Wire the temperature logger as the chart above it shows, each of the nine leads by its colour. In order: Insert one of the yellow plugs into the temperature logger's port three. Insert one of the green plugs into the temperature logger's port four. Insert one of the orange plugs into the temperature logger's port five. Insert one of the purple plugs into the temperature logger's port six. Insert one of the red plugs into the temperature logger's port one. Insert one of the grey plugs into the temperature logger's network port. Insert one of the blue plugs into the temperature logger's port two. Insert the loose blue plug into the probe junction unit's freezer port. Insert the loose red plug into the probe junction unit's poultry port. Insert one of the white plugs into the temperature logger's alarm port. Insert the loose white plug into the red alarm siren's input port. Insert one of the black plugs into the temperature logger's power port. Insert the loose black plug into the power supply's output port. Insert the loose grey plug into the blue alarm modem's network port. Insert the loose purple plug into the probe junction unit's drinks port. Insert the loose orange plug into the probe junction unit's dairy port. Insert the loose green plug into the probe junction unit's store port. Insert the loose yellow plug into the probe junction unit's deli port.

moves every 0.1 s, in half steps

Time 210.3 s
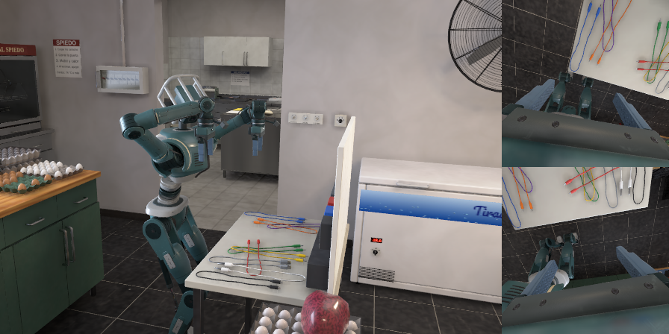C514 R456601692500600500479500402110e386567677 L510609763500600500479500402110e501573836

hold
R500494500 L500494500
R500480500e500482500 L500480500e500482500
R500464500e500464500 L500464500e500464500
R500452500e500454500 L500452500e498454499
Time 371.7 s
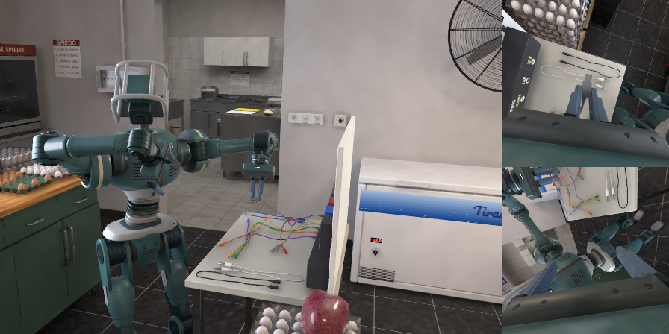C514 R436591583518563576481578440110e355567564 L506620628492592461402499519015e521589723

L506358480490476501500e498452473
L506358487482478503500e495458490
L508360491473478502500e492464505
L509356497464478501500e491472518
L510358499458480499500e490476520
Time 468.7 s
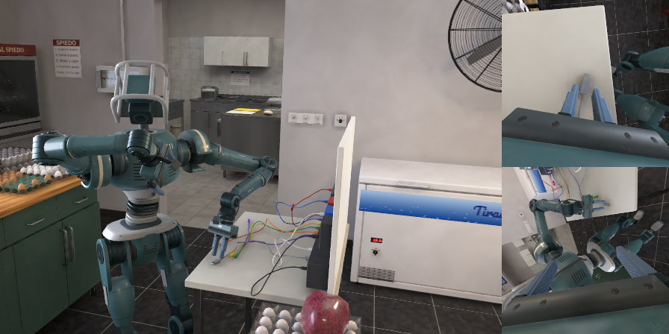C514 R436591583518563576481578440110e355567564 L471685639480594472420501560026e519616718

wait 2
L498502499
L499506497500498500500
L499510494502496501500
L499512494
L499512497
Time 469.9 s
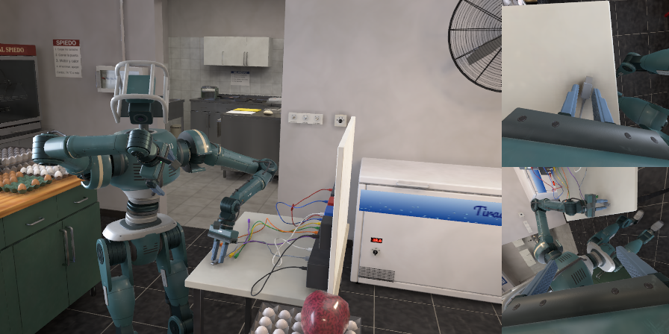C514 R436591583518563576481578440110e355567564 L471690638479594472419499558026e519618717

L500512500
L500512500
L500500500
hold
hold
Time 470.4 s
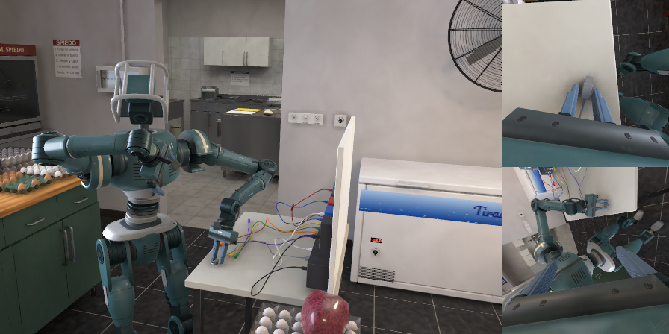C514 R436591583518563576481578440110e355567564 L471690638479594472419500558025e519619717

hold
hold
hold
L500500500500500500474
hold
hold
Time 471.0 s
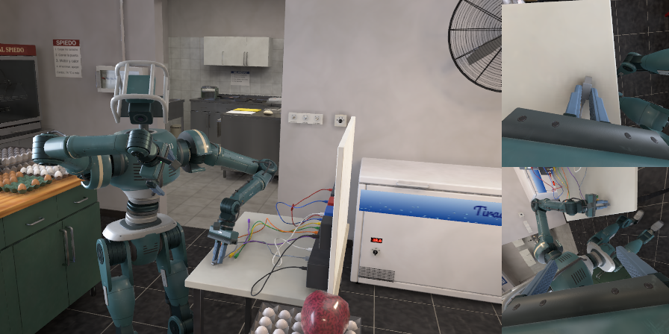C514 R436591583518563576481578440110e355567564 L471690638479594472419500558015e519619717

hold
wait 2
L502480501
L507456500500498500500
L524428499500486500500
L542410498500472500500
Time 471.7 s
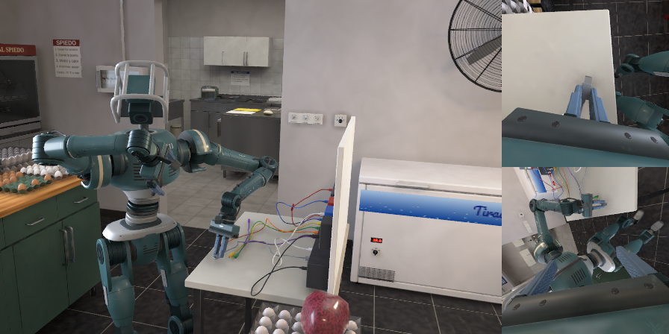C514 R436591583518563576481578440110e355567564 L473682638481594471416500555015e520615719

L565408499500454500500
L582418498500442500500
L588428497499436497500
L584438495499434497500
L578444493500432500500
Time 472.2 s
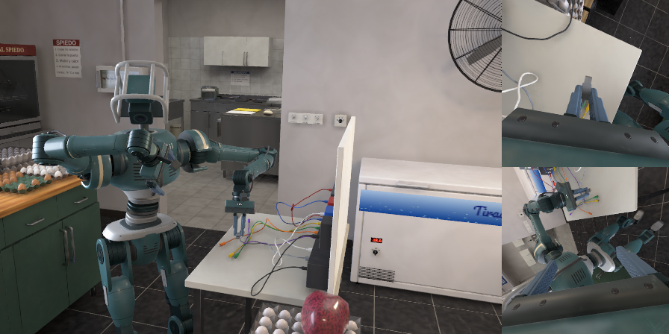C514 R436591583518563576481578440110e355567564 L494660638498594465400500506015e519605728

L574448493500432500500
L573448490501432498500e507480485
L572448487501432498500
L575448487499432497500
L579450484499432497500
